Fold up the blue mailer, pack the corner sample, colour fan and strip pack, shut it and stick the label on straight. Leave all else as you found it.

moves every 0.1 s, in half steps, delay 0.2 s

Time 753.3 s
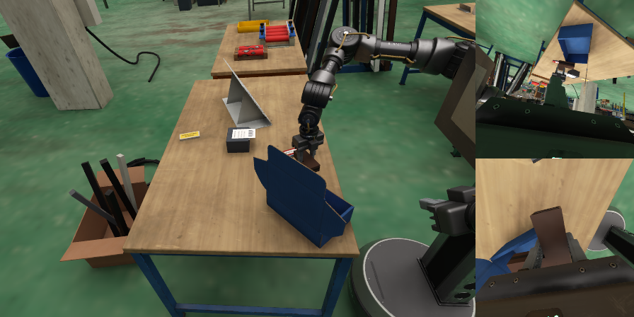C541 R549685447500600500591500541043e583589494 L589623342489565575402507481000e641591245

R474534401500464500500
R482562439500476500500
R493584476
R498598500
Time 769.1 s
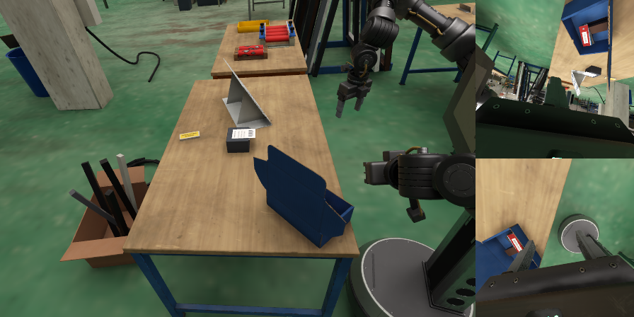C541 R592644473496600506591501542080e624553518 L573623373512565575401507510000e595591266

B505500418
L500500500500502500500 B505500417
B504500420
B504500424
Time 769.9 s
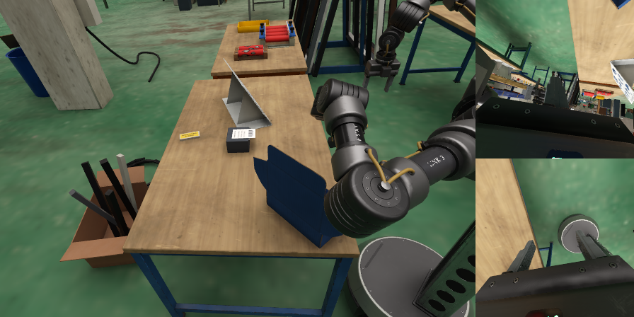C541 R629645507499600507600501499080e681553535 L570623426544565562415507552000e540591323

B503500459
B502500468
R499500497 L499500497500498500500 B501500478
L499500497 B501500488
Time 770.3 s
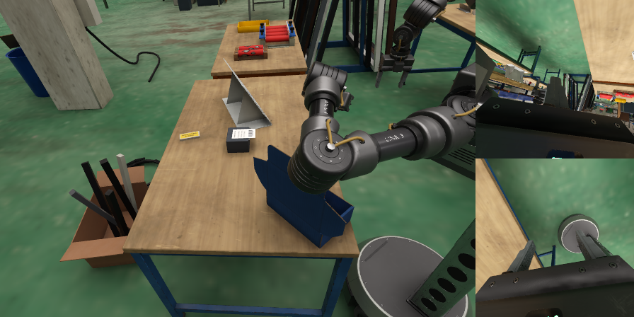C541 R647644516500600507598501481080e700553534 L574623447554565553426507567000e529591346

R497500498 B503500497
B509500501
R497500501 L497500501 B519500501
B531500500
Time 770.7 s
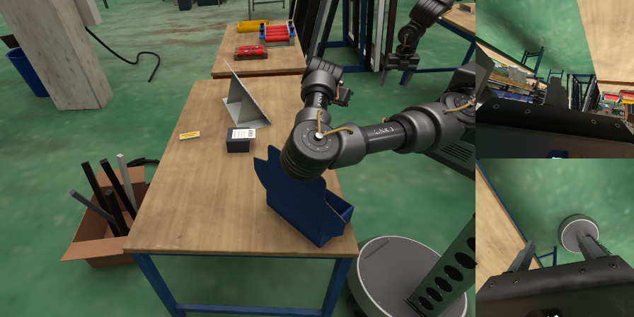C541 R652644518500600507597501477080e705553534 L576623451556565551428507569000e526591353

B540500499
B548500499
L498502503 B555500500
B561500500
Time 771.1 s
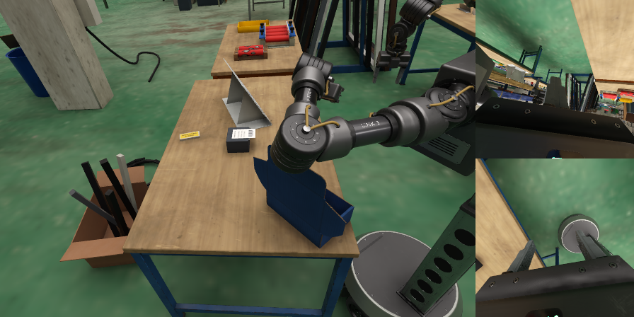C541 R645644527500600507597501477080e698553544 L570623460555565552428506569000e520591363

B565500500
B568500500
B570500501
B568500501
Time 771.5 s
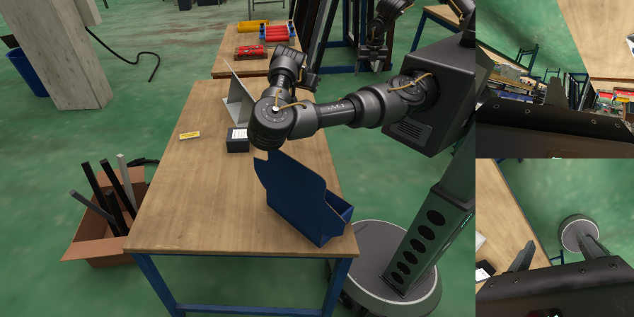C541 R633644546501600507597501477080e685553565 L558623479556565552428507569000e507591384

B566500501
B561500500
B556500500
B549500501
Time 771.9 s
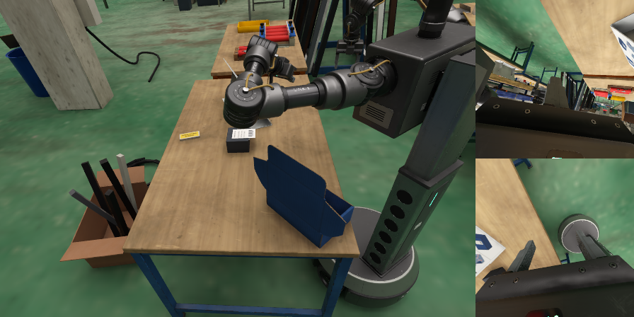C541 R615645575501600507597501477080e669553590 L540623507556565552428507569000e492591409

B541500501
B531500500
B521500500
B511500500
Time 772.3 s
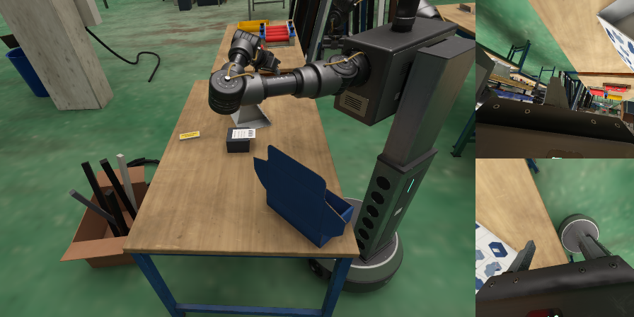C541 R604645593501600506597501478080e657553608 L529623526556565552428507569000e480591427

B503500502
B500500507
B500500514
B501500521
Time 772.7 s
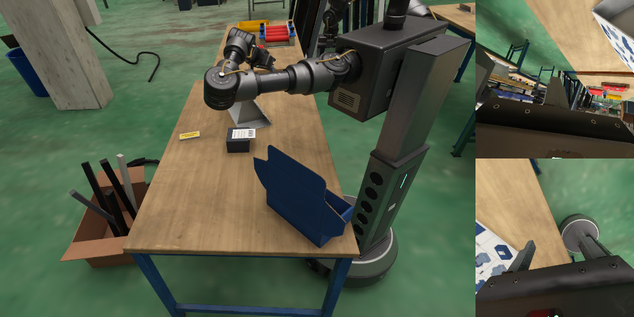C541 R601645598501600507597501477080e654553613 L526623531556565552428507569000e477591432

B501500527
R497500501 B501500533
B501500538
B501500544
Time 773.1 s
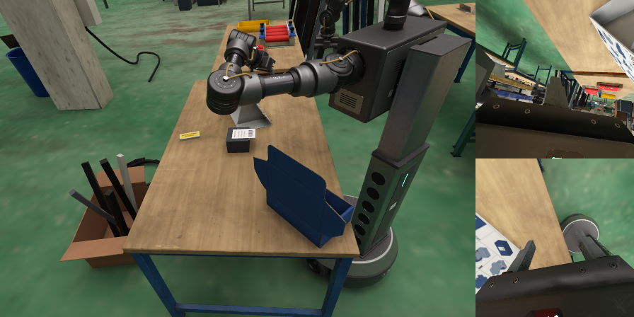C541 R595644596500600507599501483080e647553615 L524623525552565555424507565000e480591423

L500500497 B501500550
R498500499 B501500555
L499500499 B502500561
B502500565
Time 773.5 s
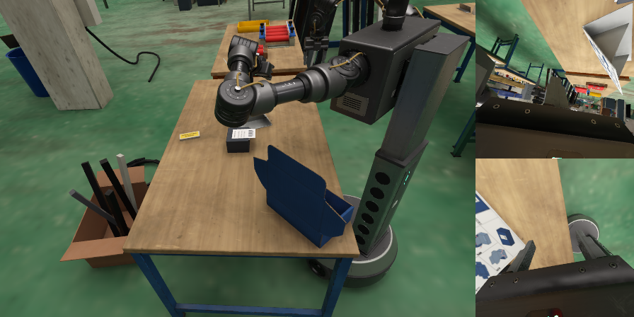C541 R581644591499600507600501495080e630553616 L519623511545565561417507555000e489591405

B502500569
B502500571
R502500499500498500500 B503500576
L502500499 B503500578
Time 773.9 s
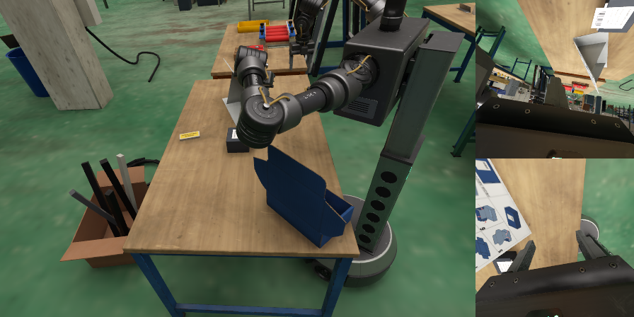C541 R563644582498600506599501512080e605553614 L516623493535565568409507540000e506591381

B502500583
R499498498 B502500584
B502500584
L502498499 B503500587
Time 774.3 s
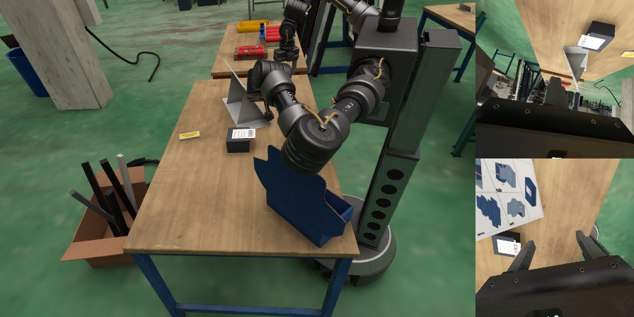C541 R542645565497600506594501535080e574554605 L516623468518565574402507519000e533591355

B503500587
B503500587
B502500587
B502500586
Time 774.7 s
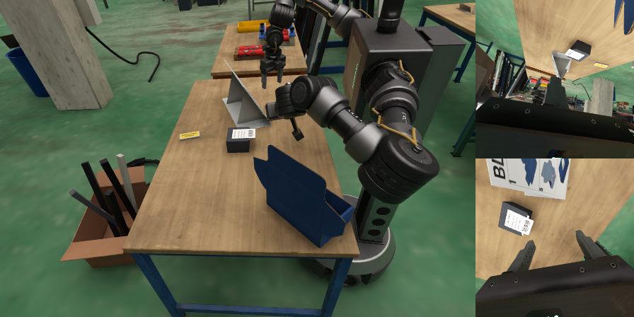C541 R522644537495600505580501560080e545553588 L525623437497565576401507490000e568591336

R502500500 B503500584
B503500583
B502500580
R500500502 B502500577
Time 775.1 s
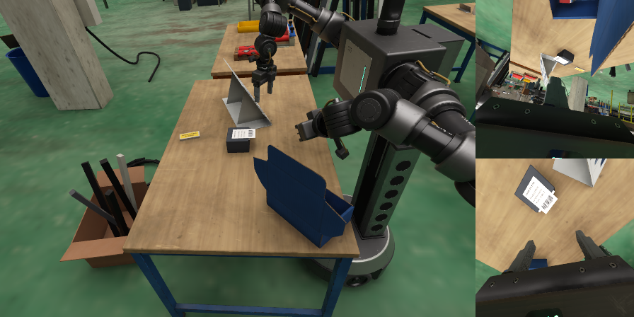C541 R512644509494600504562501578080e521553564 L540623412478565573406507465000e607591325

B502500574
B502500571
B502500566
R499500502 B503500563
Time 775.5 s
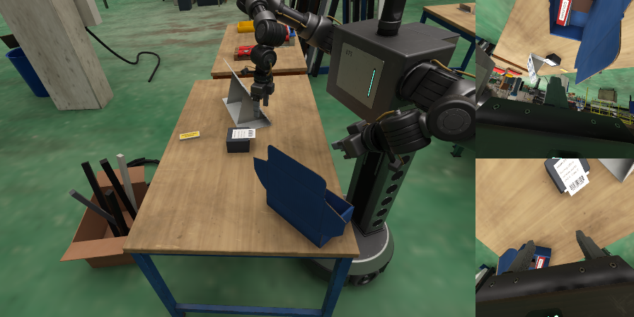C541 R508644482494600502543501590080e505553537 L558623394462565566417507445000e643591325

L499500502 B502500556
B502500552
B501500547
B501500541
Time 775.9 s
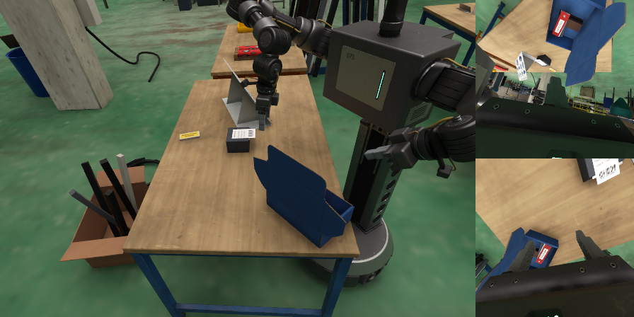C541 R510644460493600501525501597080e496553514 L575623383450565557429507430000e672591331

R499500502 L499500502 B501500534
B501500528
R498500503500502500500 B501500522
B501500516
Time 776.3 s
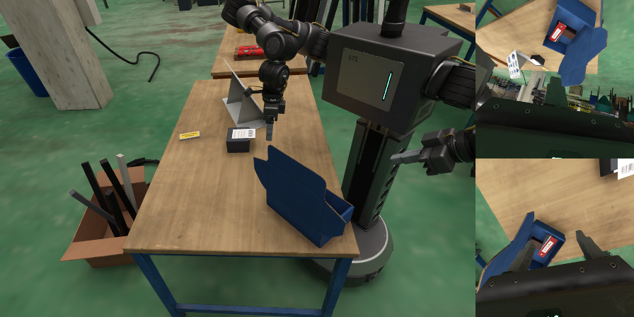C541 R514644445493600500513501599080e493553497 L588623377443565551438507422000e691591338

L499498502 B500500509
R499500502
hold
L499500502
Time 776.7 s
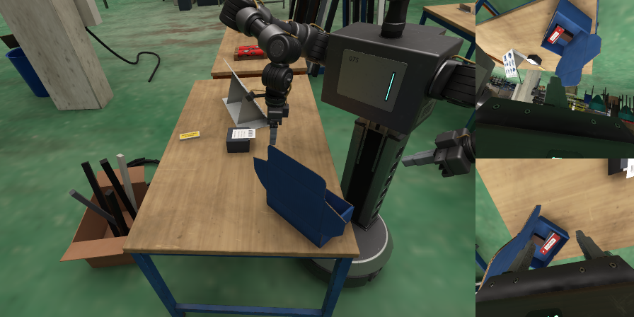C541 R516644440493600500509501600080e493553490 L593623375441565548442507419000e698591341

hold
hold
hold
hold
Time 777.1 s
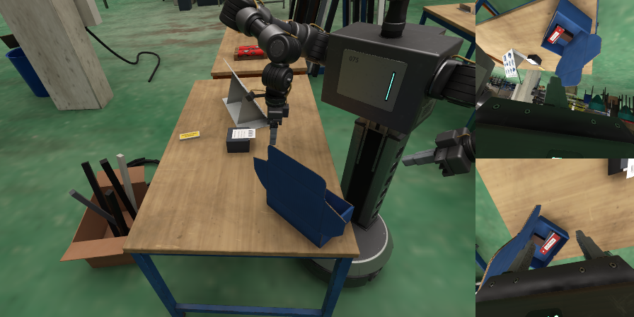C541 R516644440493600500508501600080e493553490 L593623376441565548442507419000e698591341

R470516532500498503500
R437532565500496506500
R418542585499494507500
R417542587499494507500
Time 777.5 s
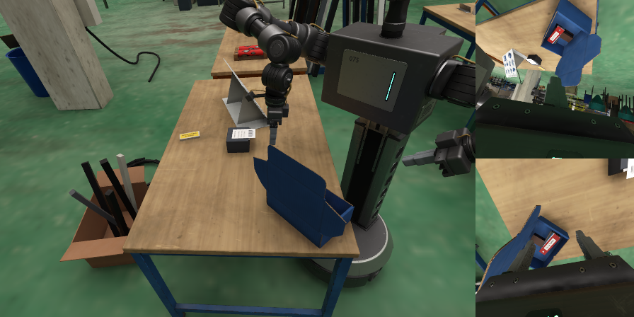C541 R515645442492600500508501600080e492554492 L593623375441565548442507419000e698591341

R419542586501494508500e466532587
R420540582499494510500e472534589
R420540582499494510500e475536594
R420540582501494508500e480540595
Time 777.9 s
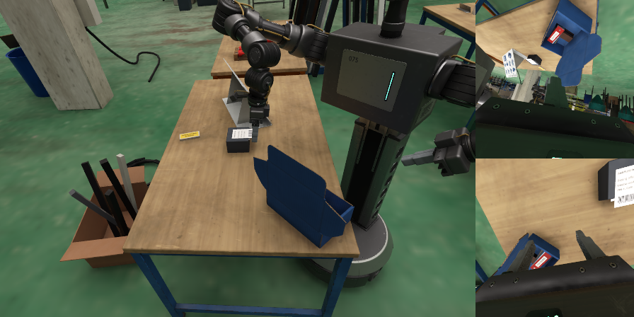C541 R498654458488599499504501600080e483561509 L593623376441565548442507419000e698591341

R421542585501494508500e487542593
R419542584501496508500e490546599
R419540584501496508500e496550601
R420540582501494508500e503548599
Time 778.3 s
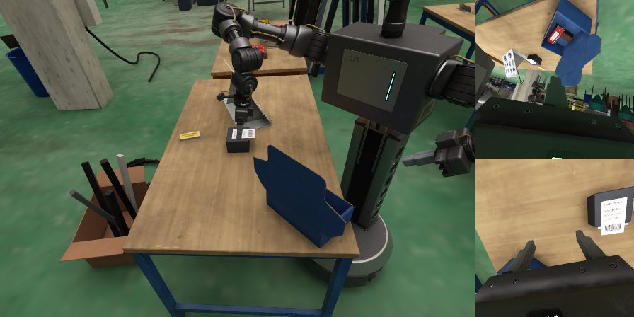C541 R483662474482598498500501600080e479569528 L593623375441565548442507419000e698591341

R419542584499494510500e510546597
R419542584499494510500e515546591
R420540582498494509500
R420540582499494507500
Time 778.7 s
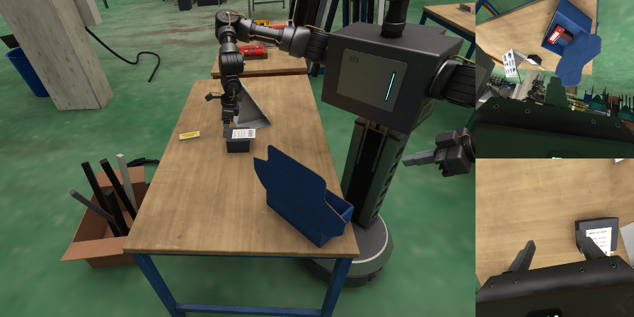C541 R467670491477597498496501600080e479579548 L593623375441565548442507419000e698591341

R420540582501494508500e525558576
R420540582499494510500e527558570
R419540584499496510500e526546559
R419540581499496510500
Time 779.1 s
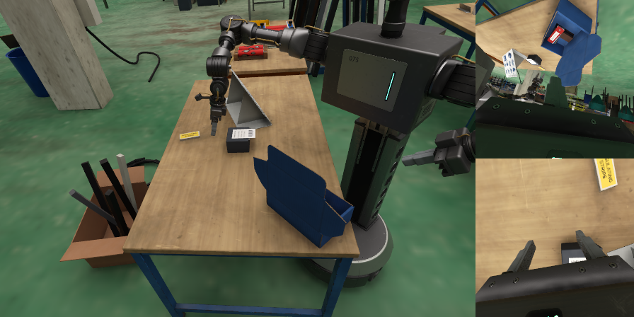C541 R453677505473596496492502600080e484589564 L593623376441565548442507419000e698591341

R419540581499494510500
R420540579499494510500
R421540578498494509500
R420544579498494509500
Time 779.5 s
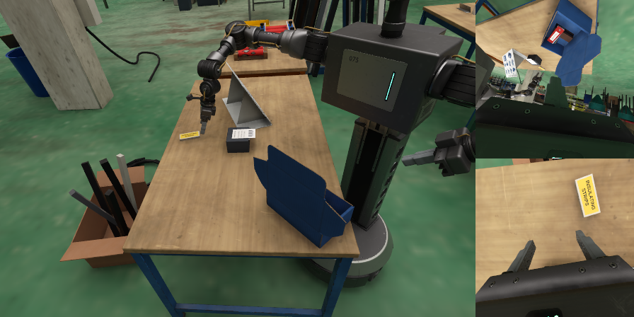C541 R437686522468595496489501599080e488596574 L593623376441565548442507419000e698591341

R421548578499492510500
R428552570499492510500e495534490 Le500500500
R447562547498494509500
R469566524
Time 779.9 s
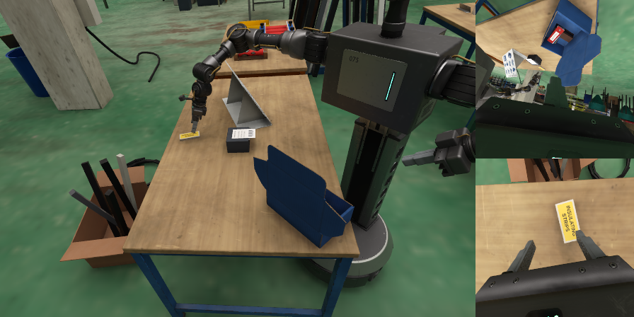C541 R419696541462592493484500599080e490601576 L593623376441565548442507419000e698591341

R487544502499498504500
hold
R500502494
hold
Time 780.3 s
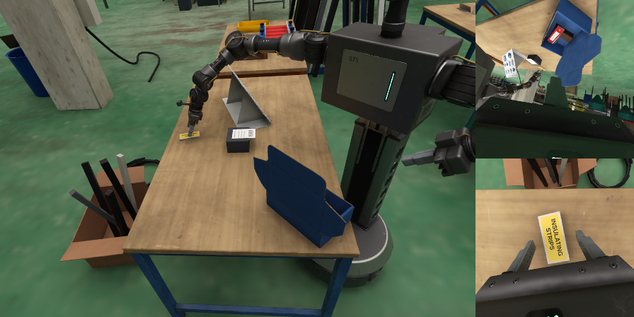C541 R412707548459591492481500598080e488607572 L593623376441565547442507419000e698591341

hold
hold
hold
R500500497
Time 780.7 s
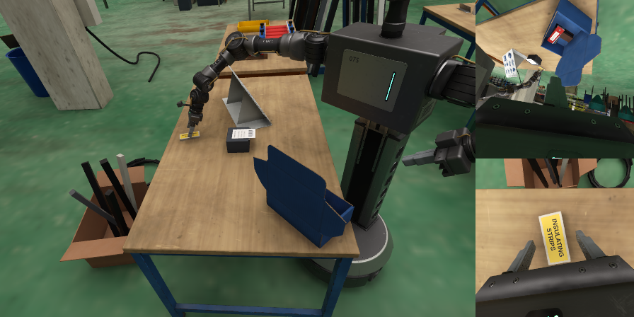C541 R412707548458591492481500598080e488607572 L593623375441565548442507419000e698591341

R500500497
R498500499
hold
hold
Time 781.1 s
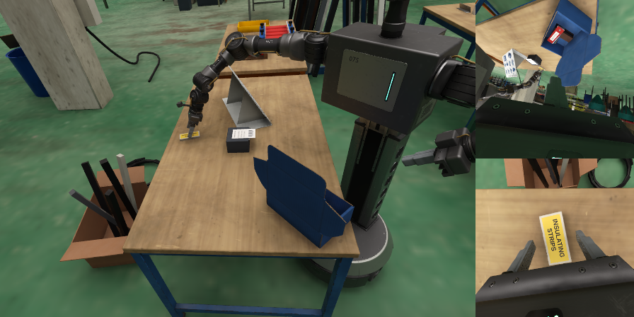C541 R412707547458591492481500598080e487607572 L593623375441565548442507419000e698591341

hold
R500502500500500500497
R500506500500500500496
R498510499
R498514499
